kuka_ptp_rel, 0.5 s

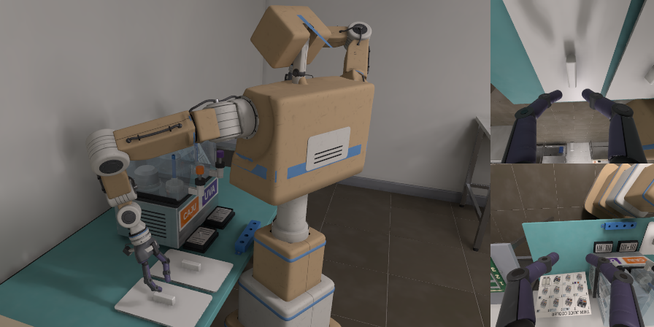R joints 150 45 -128 114 -77 36 36, 349 -329 475, 8 4 -100, -43 90 0, 42, tips 0 -29 146, 0 29 147. L joints 69 72 -125 101 -50 4 -125, 114 430 84, -36 -21 -91, 50 -87 0, 31, tips 0 24 146, 0 -24 147. Torso joints 589. Base. Camera -782 887 868, 70 -61 -37, -64 -76 3

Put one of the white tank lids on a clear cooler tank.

R: PTP_REL {A1 -0.06, A2 0.05, A3 0.00, A4 0.09, A5 0.06, A6 -0.09, A7 0.07}
R: GRIP(41.5)
L: PTP_REL {A1 -9.12, A2 -4.51, A3 4.20, A4 -7.23, A5 4.48, A6 0.04, A7 -1.26}
